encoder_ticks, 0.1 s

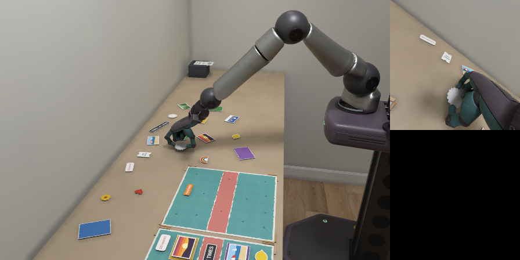R joints -37 56 -20 83 5 9 23, 651 236 789, 0 0 -100, 100 6 0, 27, tips 16 18 107, 16 76 108, 6 45 65, -10 42 58, -22 41 53. Torso joints 636. Base. Camera 169 1287 1439, 33 -83 -45, -93 -37 -2
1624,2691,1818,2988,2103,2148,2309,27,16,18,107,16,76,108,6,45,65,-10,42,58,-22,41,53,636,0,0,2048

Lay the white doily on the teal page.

1622,2687,1817,2991,2103,2151,2310,12,16,25,106,17,69,106,6,45,63,-10,43,56,-21,42,51,636,0,0,2048
